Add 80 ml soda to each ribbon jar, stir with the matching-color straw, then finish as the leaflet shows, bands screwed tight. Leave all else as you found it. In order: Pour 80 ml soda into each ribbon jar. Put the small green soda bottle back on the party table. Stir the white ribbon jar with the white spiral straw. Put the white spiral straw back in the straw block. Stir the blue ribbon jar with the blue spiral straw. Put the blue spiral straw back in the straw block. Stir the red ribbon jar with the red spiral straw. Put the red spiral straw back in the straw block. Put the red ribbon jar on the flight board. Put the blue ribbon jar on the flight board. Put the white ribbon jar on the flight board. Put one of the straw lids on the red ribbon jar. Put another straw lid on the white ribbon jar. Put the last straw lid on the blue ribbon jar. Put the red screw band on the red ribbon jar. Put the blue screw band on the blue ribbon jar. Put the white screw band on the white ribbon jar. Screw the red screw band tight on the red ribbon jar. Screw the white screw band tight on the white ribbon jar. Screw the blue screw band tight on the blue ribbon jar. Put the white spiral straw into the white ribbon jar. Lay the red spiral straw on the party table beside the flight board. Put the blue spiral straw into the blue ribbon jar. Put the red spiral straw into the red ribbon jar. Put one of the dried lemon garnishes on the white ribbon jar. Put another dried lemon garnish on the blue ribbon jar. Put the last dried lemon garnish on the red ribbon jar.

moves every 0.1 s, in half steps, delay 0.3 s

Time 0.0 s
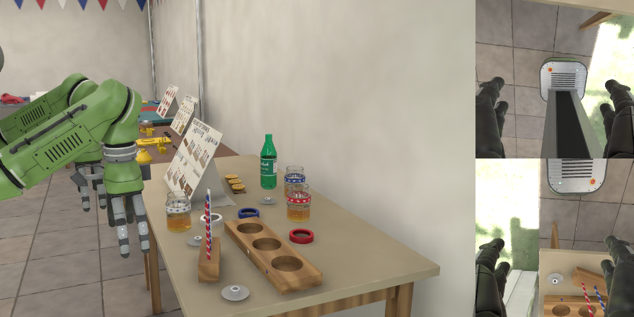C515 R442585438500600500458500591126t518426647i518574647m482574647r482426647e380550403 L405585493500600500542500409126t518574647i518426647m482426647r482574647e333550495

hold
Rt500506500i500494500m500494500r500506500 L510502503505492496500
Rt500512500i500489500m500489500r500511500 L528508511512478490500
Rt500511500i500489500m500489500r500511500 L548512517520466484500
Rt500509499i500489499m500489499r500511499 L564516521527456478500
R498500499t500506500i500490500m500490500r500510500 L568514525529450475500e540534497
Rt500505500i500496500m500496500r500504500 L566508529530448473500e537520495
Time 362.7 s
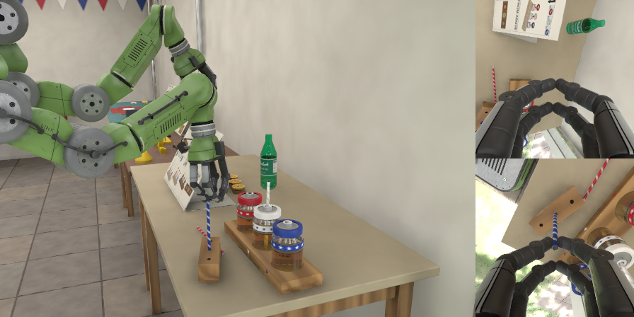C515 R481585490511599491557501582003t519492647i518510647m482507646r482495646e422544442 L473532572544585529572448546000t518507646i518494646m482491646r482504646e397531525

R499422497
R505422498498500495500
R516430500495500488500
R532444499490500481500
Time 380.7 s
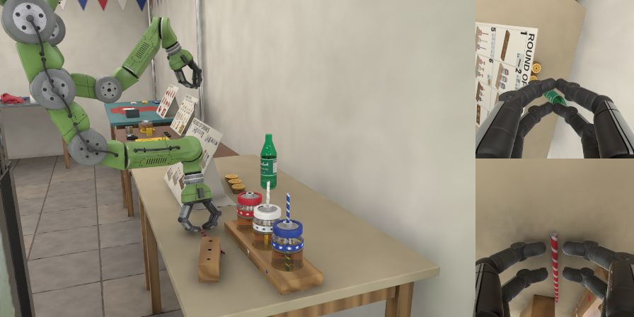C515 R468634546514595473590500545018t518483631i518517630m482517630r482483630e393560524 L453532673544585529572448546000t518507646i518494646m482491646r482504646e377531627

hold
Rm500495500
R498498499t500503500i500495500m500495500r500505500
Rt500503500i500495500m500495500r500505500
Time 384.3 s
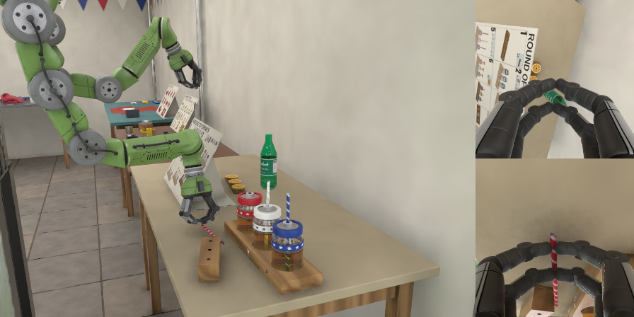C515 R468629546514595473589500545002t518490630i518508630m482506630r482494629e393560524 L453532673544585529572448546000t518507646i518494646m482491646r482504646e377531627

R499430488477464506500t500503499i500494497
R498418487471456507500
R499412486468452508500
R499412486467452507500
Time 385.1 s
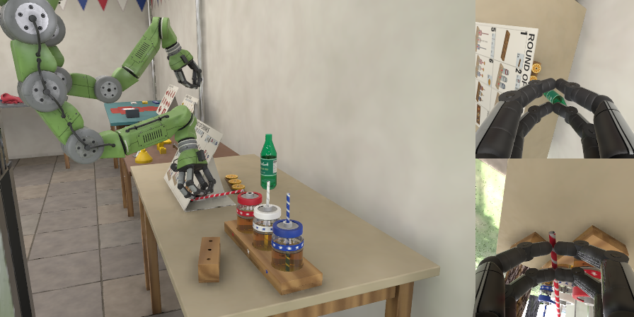C515 R468603541526585454558524578001t518490631i518507630m482506630r482494629e390559525 L453532673544585529572448546000t518507646i518494646m482491646r482504646e377531627

R504434484465454515500
R507444483464454517500
R509454482462454520500
R511462483461456522500
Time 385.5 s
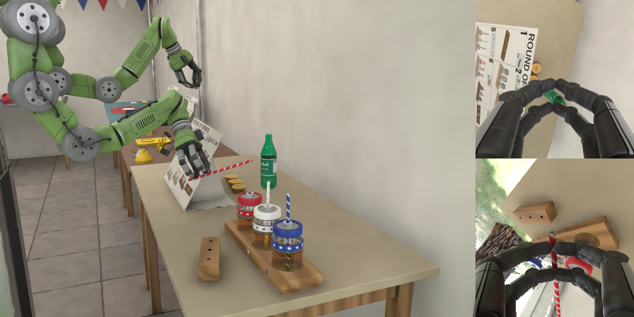C515 R469586538537576447525547585002t518490631i518507630m482506630r482494629e388558524 L453532673544585529572448546000t518507646i518494646m482491646r482504646e377531627

R516470486462458525500
R523472492463458528500
R530474500463458530500
R538474509464456533500t500504497i500496498
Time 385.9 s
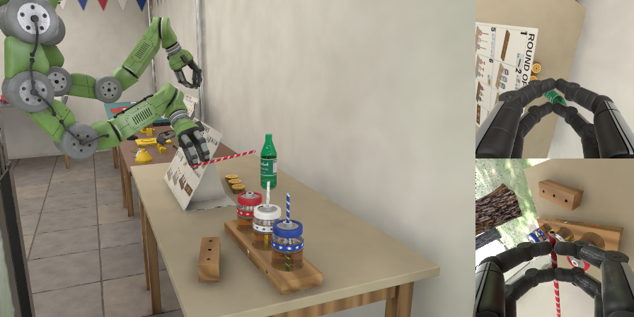C515 R472576535545567441488570570002t518490631i518507630m482506630r482494629e387556524 L453532673544585529572448546000t518507646i518494646m482491646r482504646e377531627

R547472518467456537500
R554470527468458539500
R560470532468460539500
R562472533469460540500
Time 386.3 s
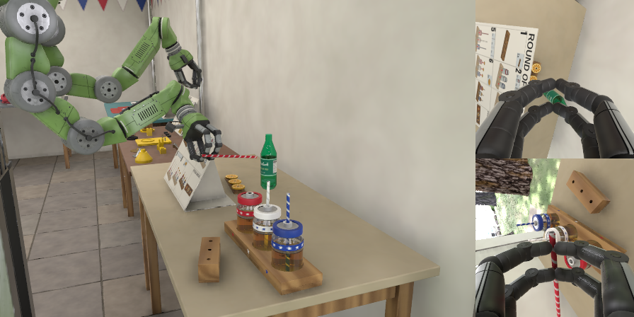C515 R480571535548562438451578539002t518490631i518507630m482506630r482494629e390553527 L453532673544585529572448546000t518507646i518494646m482491646r482504646e377531627

R557472528469462538500
R549470519466464534500
R536472508463468530500
R528472499461472527500
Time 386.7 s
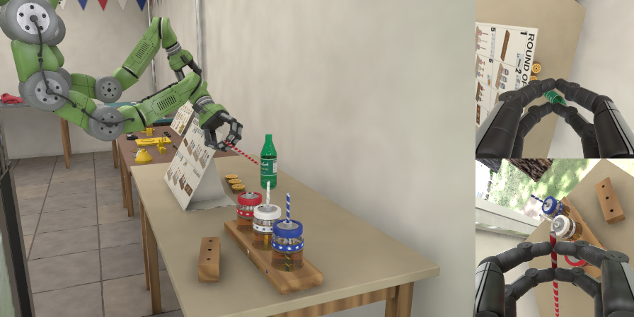C515 R493565542548562437422563503002t518490631i518508630m482506630r482494629e402546535 L453532673544585529572448546000t518507646i518494646m482491646r482504646e377531627

R519472490457474520500
R512472482457474518500
R508476477456476515500
R507476474454476514500
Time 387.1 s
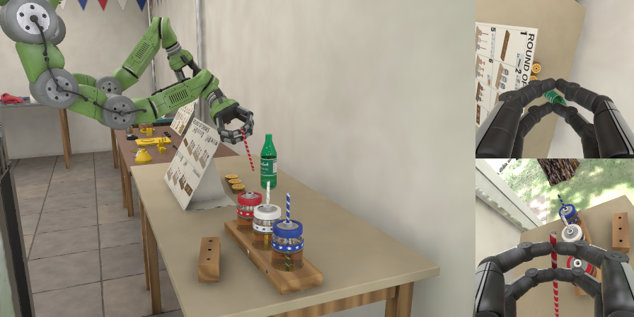C515 R501558544549554431413539469002t518490631i518508630m482506630r482494629e410539540 L453532673544585529572448546000t518507646i518494646m482491646r482504646e377531627

R504476475455476512500
R503480477459478512500
R502500483473486508500
R500518491487494502500
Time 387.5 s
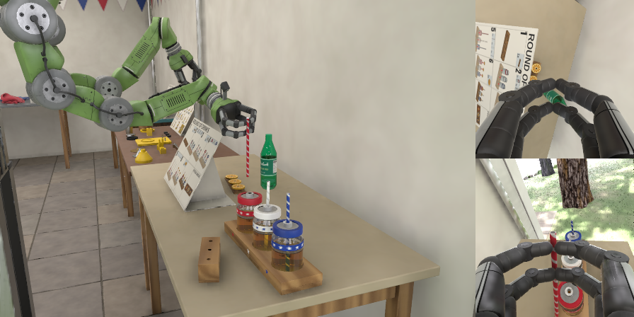C515 R504553539557536426418513444002t518490630i518508631m482506630r482494629e408540539 L453532673544585529572448546000t518507646i518494646m482491646r482504646e377531627

R498518495
hold
hold
hold
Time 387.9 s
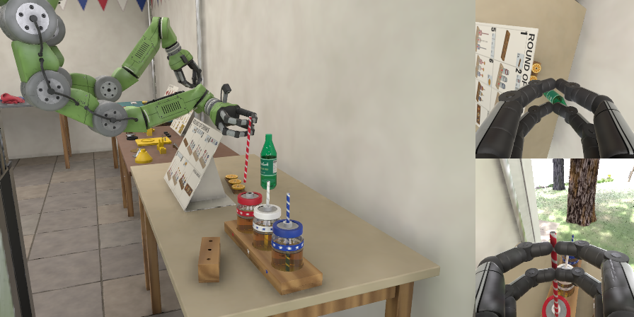C515 R505553536562526426423499436002t518490630i518508631m482506630r482494629e404543536 L453532673544585529572448546000t518507646i518494646m482491646r482504646e377531627

hold
R498498499
R499504497497500496500
R499514497492500494500
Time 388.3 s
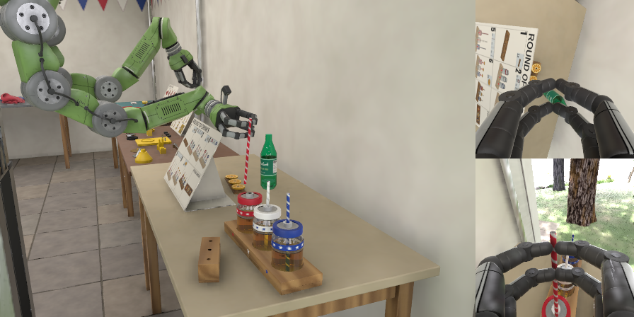C515 R505554536562526426423499436002t518490630i518508631m482506630r482494629e404544536 L453532673544585529572448546000t518507646i518494646m482491646r482504646e377531627

R500520496491500491500
R500522496492500489500
R497516496493498492500
hold
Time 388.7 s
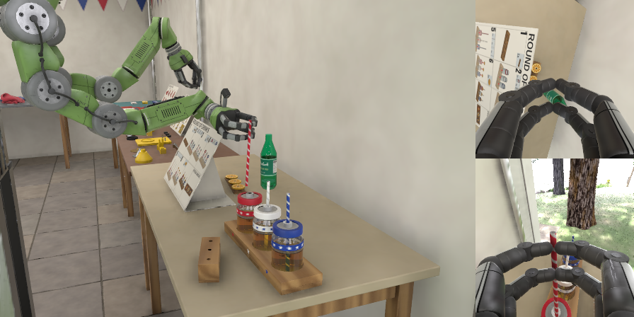C515 R505556536562521425423499436002t518490630i518508631m482506630r482494629e404544536 L453532673544585529572448546000t518507646i518494646m482491646r482504646e377531627

hold
hold
hold
hold
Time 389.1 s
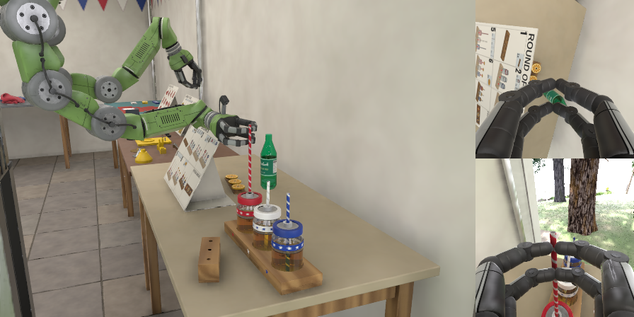C515 R505558536564516425424500435002t518490630i518508631m482506630r482494629e403546536 L453532673544585529572448546000t518507646i518494646m482491646r482504646e377531627

hold
R500500496500502500500
hold
hold
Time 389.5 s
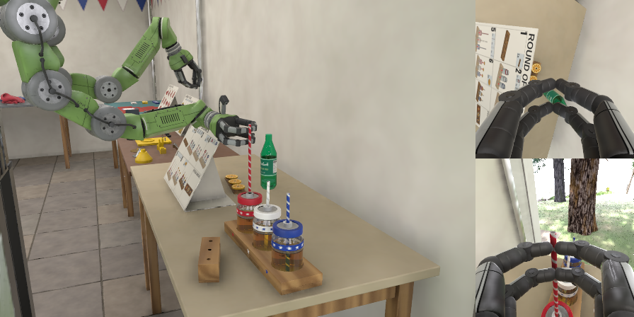C515 R505558536564516425424500435002t518490630i518508631m482506630r482494629e403546536 L453532673544585529572448546000t518507646i518494646m482491646r482504646e377531627

R496498498
hold
hold
hold
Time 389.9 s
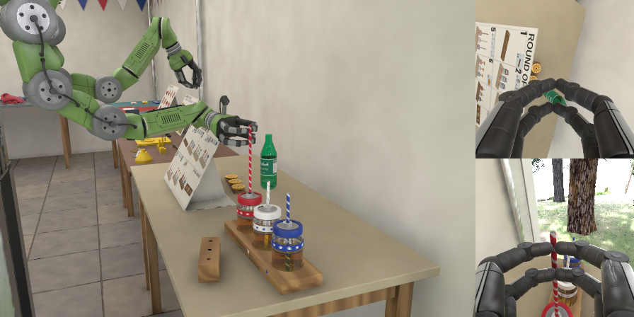C515 R505558535563516424423500436002t518490630i518508631m482506630r482494629e404546536 L453532673544585529572448546000t518507646i518494646m482491646r482504646e377531627

R498500499
R498510499
R499520497
R499514497
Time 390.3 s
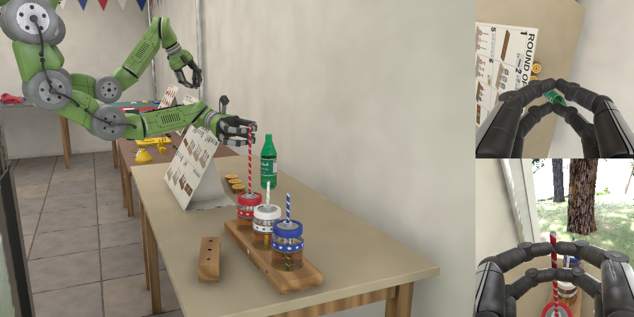C515 R505558535563516424423500436002t518490630i518508631m482506630r482494629e404546536 L453532673544585529572448546000t518507646i518494646m482491646r482504646e377531627

Rt500503498i500494496
hold
hold
hold
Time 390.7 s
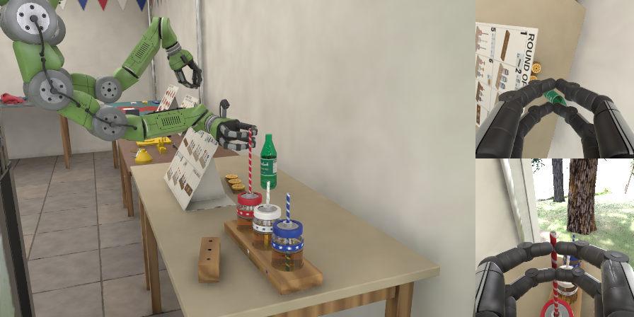C515 R505561535563516424423500436002t518490630i518508631m482506630r482494629e404546536 L453532673544585529572448546000t518507646i518494646m482491646r482504646e377531627

hold
R496502498
R496508498
R499510497
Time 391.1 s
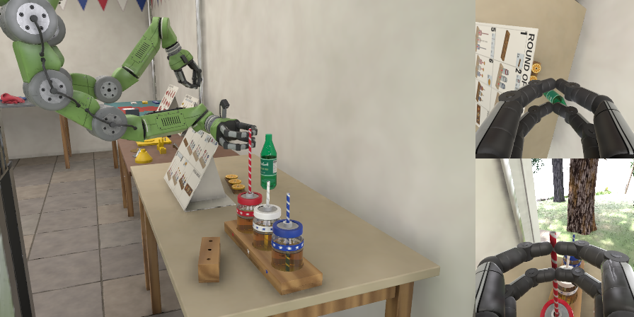C515 R505561536563516424423500436002t518490630i518508630m482506630r482494629e404546536 L453532673544585529572448546000t518507646i518494646m482491646r482504646e377531627

R499510497
R498510499
R498510499
R497510496
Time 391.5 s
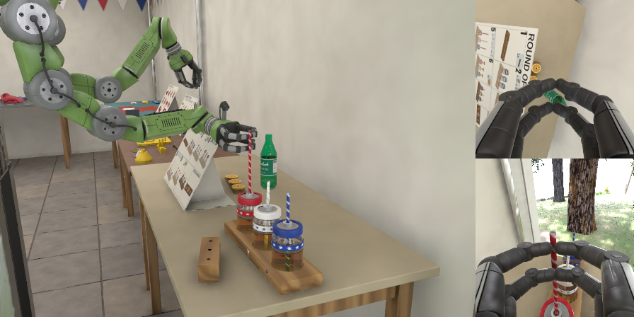C515 R505563535563516424423500436002t518490630i518508630m482506630r482494629e404546536 L453532673544585529572448546000t518507646i518494646m482491646r482504646e377531627

R497510496
R496510498
R498510499
R498510499
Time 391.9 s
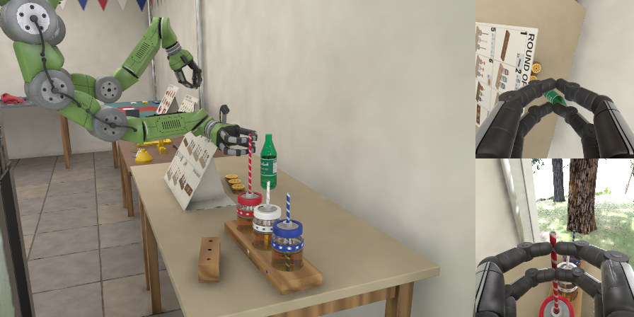C515 R505565535563516424423500436002t518490630i518508630m482506630r482494629e404547536 L453532673544585529572448546000t518507646i518494646m482491646r482504646e377531627

R499510497
R499510497
R496510498
R496510498
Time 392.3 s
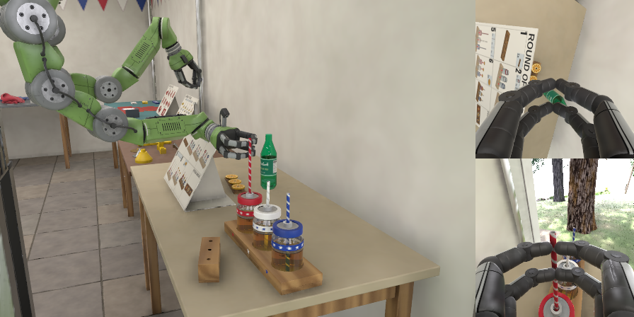C515 R505568536563516424423500436002t518490630i518508630m482506630r482494629e404547536 L453532673544585529572448546000t518507646i518494646m482491646r482504646e377531627

R498510499
R499510497
R499510497
R499510497
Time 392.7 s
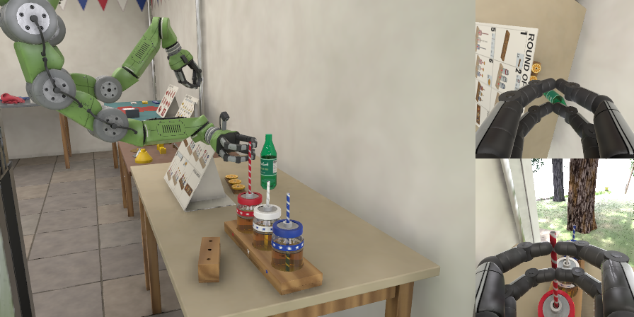C515 R505571535563516424423500436002t518490630i518508630m482506630r482494629e404547537 L453532673544585529572448546000t518507646i518494646m482491646r482504646e377531627

R498510499
R496510498
R496510498
R498510499
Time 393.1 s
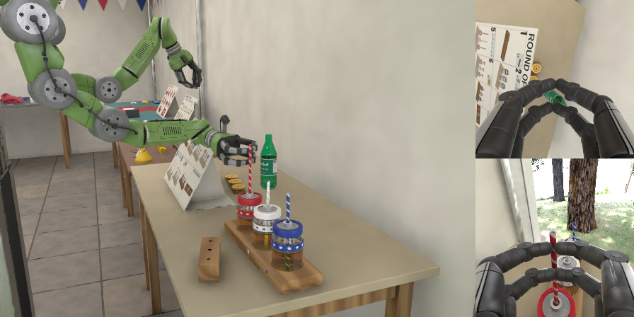C515 R505573535563516424423500436002t518490630i518508630m482506630r482494629e405547537 L453532673544585529572448546000t518507646i518494646m482491646r482504646e377531627

R498510499
R499510497
R499508497
R497508496
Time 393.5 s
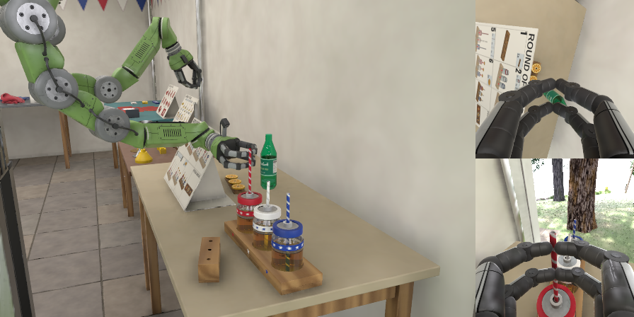C515 R505576536563516424423500436002t518490630i518508630m482506630r482494629e405547537 L453532673544585529572448546000t518507646i518494646m482491646r482504646e377531627

R496510498
R496512498
R498510499
R499510497
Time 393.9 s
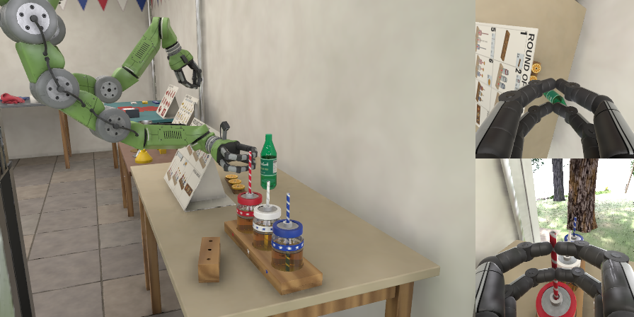C515 R505578535563516424423500436002t518490630i518508630m482506630r482494629e406548537 L453532673544585529572448546000t518507646i518494646m482491646r482504646e377531627

R499510497
R498510499
R498510499
R496510498
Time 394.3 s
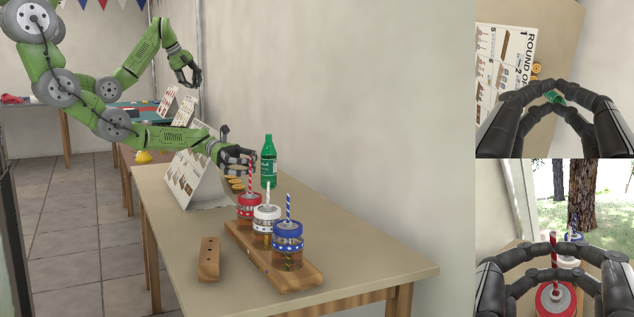C515 R505581535563516424423500436002t518490630i518508630m482506630r482494629e406548538 L453532673544585529572448546000t518507646i518494646m482491646r482504646e377531627

R497510496
R499510497
R498510499
R498510499
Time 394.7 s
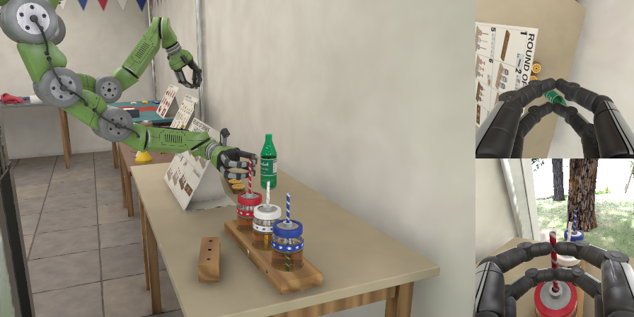C515 R505583535563516424423500436002t518490630i518508630m482506630r482494629e407547538 L453532673544585529572448546000t518507646i518494646m482491646r482504646e377531627

R496510498
R497508496
R499508497
R498510499
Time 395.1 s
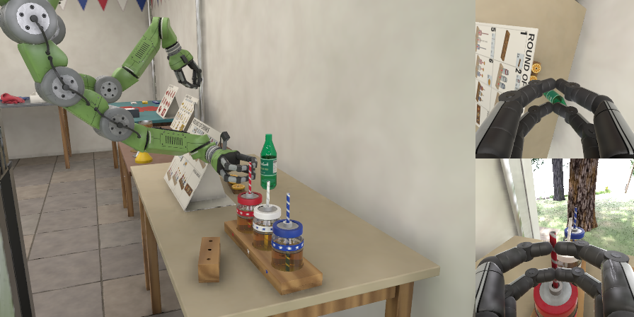C515 R505586535563516424423500436002t518490630i518508630m482506630r482494629e408547539 L453532673544585529572448546000t518507646i518494646m482491646r482504646e377531627

R498510499
R498510499
R499510497
R497510496
